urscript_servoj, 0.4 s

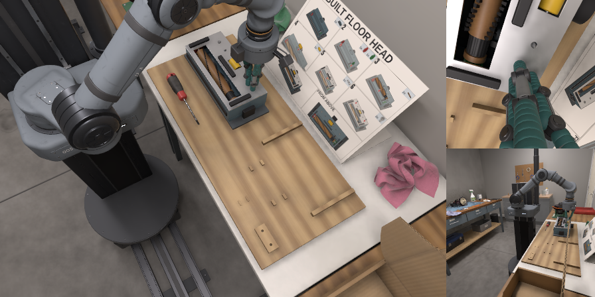R joints -23 -72 44 81 -18 65 -166, 160 496 101, 0 0 -100, -90 43 0, 10. Torso joints 790. Base. Camera 652 127 894, -39 22 -89, 49 87 0
servoj([-0.4095, -1.2632, 0.7671, 1.4079, -0.3100, 1.1366, -2.8984])
rq_move(234)
set_torso([0.790])
set_base([0.000, 0.000, 0.0000])

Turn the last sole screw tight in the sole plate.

servoj([-0.4096, -1.2656, 0.7688, 1.4042, -0.3109, 1.1394, -2.7834])
rq_move(254)
set_base([0.000, 0.000, 0.0003])
